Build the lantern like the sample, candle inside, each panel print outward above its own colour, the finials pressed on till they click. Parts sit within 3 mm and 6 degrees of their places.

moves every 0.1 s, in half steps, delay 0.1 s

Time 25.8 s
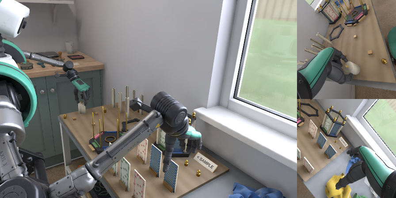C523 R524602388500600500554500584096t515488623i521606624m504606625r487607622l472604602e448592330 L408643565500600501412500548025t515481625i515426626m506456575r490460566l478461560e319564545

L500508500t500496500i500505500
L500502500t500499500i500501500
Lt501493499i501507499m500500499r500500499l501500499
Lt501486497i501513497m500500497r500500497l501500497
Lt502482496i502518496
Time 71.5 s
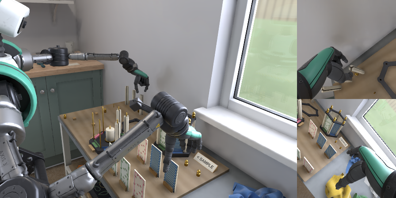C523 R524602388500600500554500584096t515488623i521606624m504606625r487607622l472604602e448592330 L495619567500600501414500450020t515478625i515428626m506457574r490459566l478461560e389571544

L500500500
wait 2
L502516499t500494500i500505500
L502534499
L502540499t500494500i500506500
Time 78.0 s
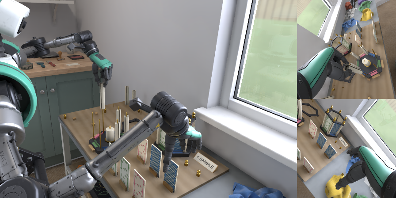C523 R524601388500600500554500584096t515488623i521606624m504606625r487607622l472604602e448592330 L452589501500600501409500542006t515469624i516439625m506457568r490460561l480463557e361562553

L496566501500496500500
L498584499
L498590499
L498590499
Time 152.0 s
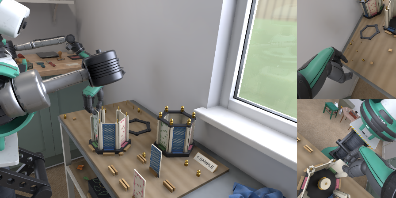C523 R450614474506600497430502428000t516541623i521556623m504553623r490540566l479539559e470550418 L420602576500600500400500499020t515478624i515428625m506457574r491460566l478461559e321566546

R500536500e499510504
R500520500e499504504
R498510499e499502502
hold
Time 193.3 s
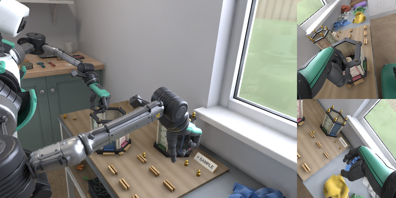C523 R524602388500600500553500584024t515527624i523566625m506566625r490541566l479539560e445566321 L448621493493597476410505543005t518468607i519440609m506456569r490460562l481465559e358557553

hold
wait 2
Rt500499501i500502501
Rt500491502i499512503m500493496
Rt500477502i497526502m499482478
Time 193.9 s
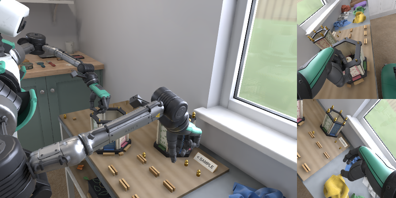C523 R524602388500600500553500584025t515527625i523567626m506566625r490541566l479539560e445566321 L448622493493597476410505543005t518468607i519440609m506456569r490460562l481465559e358557553

Rt501467499i495533498m500480463
Rt500469497i493528496m501487459
Rm502495471
Rt500491498m500498488
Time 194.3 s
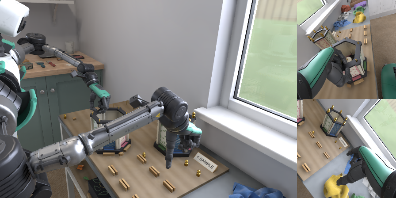C523 R524602388500600500553500584066t515493624i517603625m506545584r490541566l479539560e445566321 L448622493493597476410505543005t518468607i519440609m506456569r490460562l481465559e358557553

Rm500499495
hold
R501502502500504500500t500505502i499489502m500500498 Lt500492496i501510495l499500500
R505504506500508500500t500511502i499483502 Lt500500501i500501500l500499500
R511510513502516501500t500511501i500484501 Lt500501500i500499500l501500500
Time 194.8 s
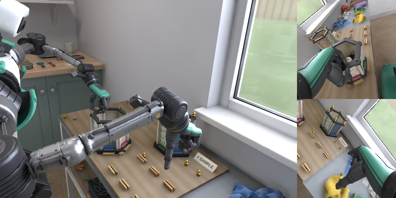C523 R524602388500600500554500584070t515488623i515604624m506544575r490541566l479539560e445566321 L448622493493597476410505543005t518468607i519440609m506456569r490460562l481465559e358557553

R516518523501526502500t500512500i500489500 Lt500502500i500498500l501500500
R522528533503536503500i500489500 Lt500503500i500498499
R528534539504546501500i500488500 L500496500t500504500i500497499
R531536544506552502500t500502498i500488500 L499488502t499508500i499491499m500500502r500500502l500499500
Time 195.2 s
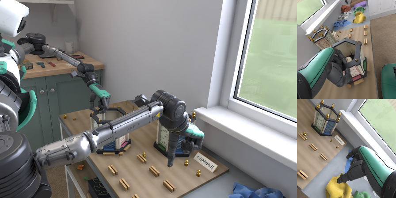C523 R528606393498600502572501570044t515504625i515583626m506543574r490541566l479539560e449563324 L448622493493597476410505543009t518471607i518438609m506456569r490460562l480465558e358557553

R530536546506554502500t500507500i500488500 L498474506502498501500t499509500i499490499m500500504l500498502
R530536546506554502500t500512500i500495500 L492464521502496501500t499505500m500500504l499498501
R530538546506554500500t500512500i500494500 L486460540504494499500t499502499i499497499m500500503r500500502l500498501
R530538546506554500500t500510500 L478464562504492499500i499499500m500500502r500500502
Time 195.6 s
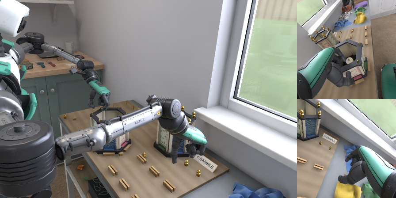C523 R534613401497600505591501542032t515510625i515571626m506543574r490541566l479539560e455561328 L448617494494597476409504542022t517479607i517428608m506457572r490460564l480464560e355556553

R530538548506554500500t500510500 L472472582507488498500l500499500e432504497
R530538548506556500500t500502500i500496499e554478566 L468480595509484498500l500499500
R530538548507556498500t500506499i501492498m500500498r500500498l500500498 L467484601511484499500l500499500
R530536546507554498500t500503500i500501500m500501500r500499500l501500500 L466484603510484501500l500499500
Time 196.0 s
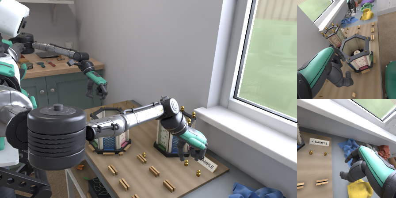C523 R541622411499600510600501503019t515521625i515568626m506543574r490541566l479539560e465557340 L442611510497598480406504534022t517479606i517427608m506457574r490460566l479462560e341558552

R530540548509554498500t500503500i500499500m500501500 L466482603510484501500
R530540548507556498500t500507499i500496499m500500499r500500499l500500499 L467484601510484501500
R528540546507556498500t500501500i499500500m500500501r500500501l500500501 L467484601510484501500
R528542546505554497500i500503501 L466484603510484501500
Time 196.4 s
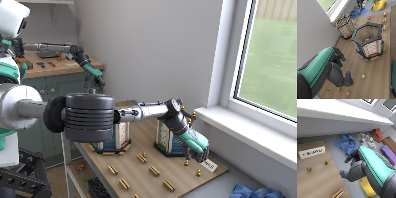C523 R548630421505599513593500464014t515525624i516565625m506544574r490540565l479539559e475557357 L435608532499599487403502523022t517479606i517427608m506457574r490460566l479461560e329562550

R527546545505552497500l500500501e524524605 L466484603510484501500
R524548540505546497500i500503500e515530598 L467484601510484501500
R520544533503538497500e508534588 L467484601510484501500
R512538522502528499500 L468484595510486501500
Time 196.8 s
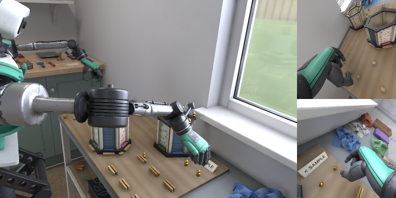C523 R555640431512598513571501430016t515525624i516568625m506544575r490540566l479539560e480564383 L427604557500600494400501509022t517479606i517427608m506457574r490460566l479461560e321565546

R508526515501518498500 L471484587508486500500
R504516507501510498500 L476488570506488502500
L484492547506492502500
L493494525
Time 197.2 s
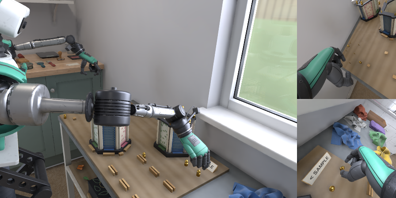C523 R556645433515598512562500422016t515525624i515568625m506544575r490540566l478539560e480568389 L421602574500600499400500500022t517479606i517427608m506457574r490460566l479461560e320565546

R501500498
L498500501
hold
L500500500
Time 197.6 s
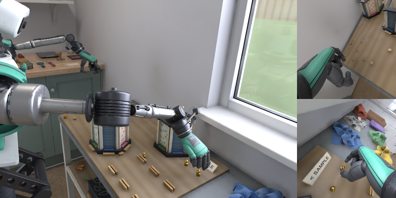C523 R556646433515598512562500422016t515525624i515568625m506544575r490540566l478539560e480568389 L420601576500600500400500500022t517479606i517427608m506457574r490460566l479461560e320565546

R499508498t500505500i500497500
R498524493
R498534491t500505500i500497500
R498534493t500504500i500496500
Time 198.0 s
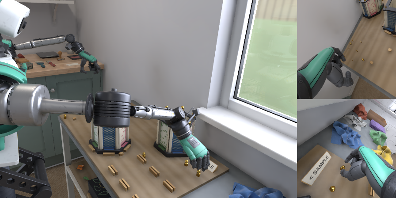C523 R556648433515598512562500422012t515528624i515567625m506544575r490540566l478539560e480569389 L420601576500600500400500499022t517479606i517427608m506457574r490460566l479461560e320565546

R499524498500498500500t500504500
Rt500504500i500496500
Rt500504500i500496500
Rt499504500i500496500
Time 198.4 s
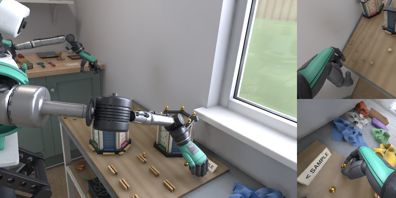C523 R556653432515598512563500422005t515533624i516563625m506544575r490540566l478539560e480572389 L420601576500600500400500500022t517479606i517427608m506457574r490460566l479461560e320565546

Rt499504500i500496500
Rt500503499i500497499m500500499
Rt501509497i501492497m500500497r500501498l500500498
Rt502515495i502486495r500500497l501500497
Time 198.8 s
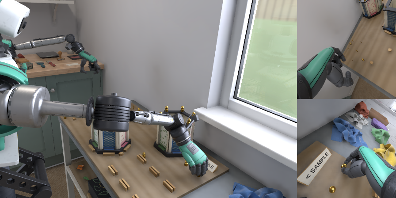C523 R556653432515598512563500422002t515535625i515560625m506544574r490540566l478539560e480572389 L420601576500600500400500500022t517479606i517427608m506457574r490460566l479461560e320565546

Rt502515494m500500497
Rt502515495i503485495m500500497r500500497l501501497
R500496500m500500497r500500497
R496488501m500500497r500500497l501500498
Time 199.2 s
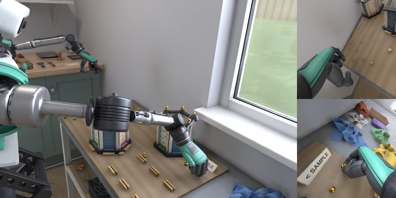C523 R556653432515598512563500422000t515537624i516559625m506544571r490540563l479539557e480572389 L420601576500600500400500500022t517479606i517427608m506457574r490460566l479461560e320565546

R488476505500498500500m500500497r500500497l500500498
R474464511500494500500
R453456520500490500500m500500497r500500497l500500498e502460471
R433450529500486500500e501454467
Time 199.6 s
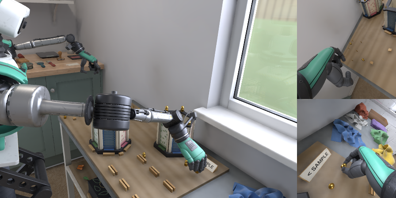C523 R552648434515598512565500424000t515537624i517559625m506544567r491540559l479540554e480566385 L420601576500600500400500500022t517479606i517427608m506457574r490460566l479461560e320565546

R419448535500484500500m500500497r500501498l500501498e499460466
R412452537500482500500e497464468
R412450539502482501500e496462478
R408452538501482502500m500501498r499501499l500501499
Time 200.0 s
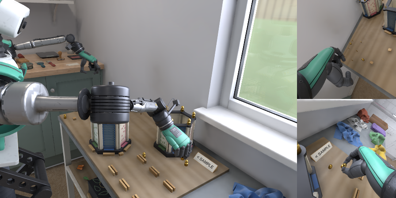C523 R535637441514598515574500433000t515537624i517559625m506544564r491541557l479541552e480558378 L420601576500600500400500500022t517479606i517427608m506457574r490460566l479461560e320565546

R407450540499480502500
R408452538499480502500
R407452540499480502500t503515495r500502499
R409452540500482500500e496470507
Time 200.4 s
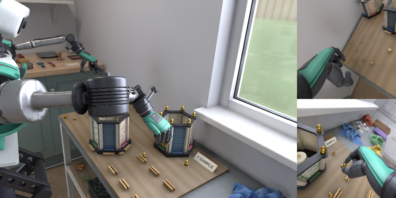C523 R518628448511598516581500442001t515537624i517559625m506545562r490541556l478542551e479554377 L420601576500600500400500500022t517479606i517427608m506457574r490460566l479461560e320565546

R409452540500482500500e496468515
R407452540499480502500e495468517
R407452540499480502500 Le501504498
R409452540502482501500
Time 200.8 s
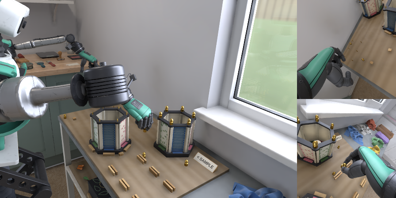C523 R499618456509598518589500454001t516537624i517559625m506545562r490543556l478542551e478548379 L420601576500600500400500500022t517479606i517427608m506457574r490460566l479461560e320565546

R410454539500482500500
R419458535499482502500e493474533
R432472528499486502500e493478531 Le501500498
R453486520501490502500e493484523
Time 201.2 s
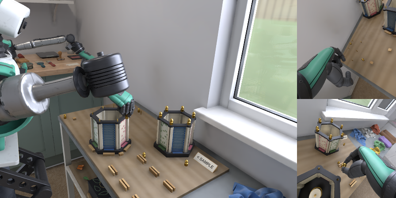C523 R481609464507598519594500466001t516537624i517559625m506545562r490543556l478542551e477543386 L420601576500600500400500500022t517479606i517427608m506457574r490460566l479461560e320565546

R474500511e497498516
R492500506e501502504
R498504499500498500500e502506501
hold
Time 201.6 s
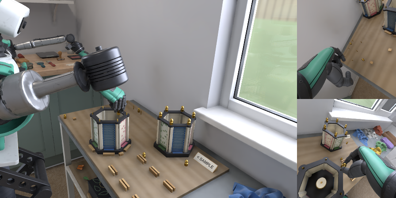C523 R474607467505598519595501470001t516537624i517559625m506545562r490543556l478542551e476541390 L420601576500600500400500500022t517479606i517427608m506457574r490460566l479461560e320565546

hold
hold
R498504501498500499500
R496508501497500497500
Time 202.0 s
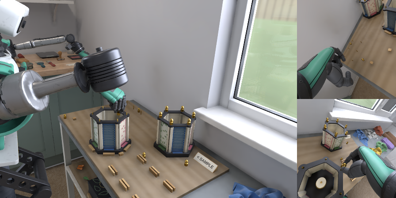C523 R474608467505598519596500471001t516537624i517559625m506545562r490543556l478542551e476542390 L420601576500600500400500500022t517479606i517427608m506457574r490460566l479461560e320565546

R494514498495500494500
R492518498496500493500
R494520498495500494500
R496518499
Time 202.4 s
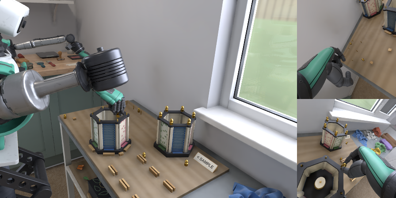C523 R473610467509598517596496471001t516537624i517559625m506545562r490543556l478542551e476542392 L420601576500600500400500500022t517479606i517427608m506457574r490460566l479461560e320565546

R500514500
R498508499
R498504499
hold
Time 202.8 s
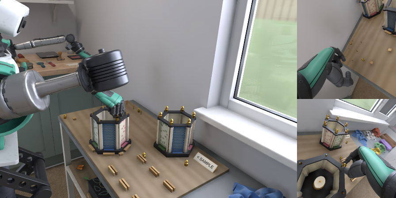C523 R473613467510598515596495471000t516537624i517559625m506545562r490543556l478542551e477544394 L420601576500600500400500500022t517479606i517427608m506457574r490460566l479461560e320565546

hold
hold
R500502500t504522491i503477490m500499501
R500506500t505530485i505470484
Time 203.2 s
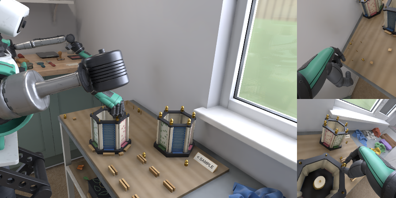C523 R473614467510598515596495471000t516537624i517559625m506545562r490543556l478542551e477544394 L420601576500600500400500500022t517479606i517427608m506457574r490460566l479461560e320565546

R499510502i505469484
R499512502t505531485
R498514499m500501500
R498518499e500500508
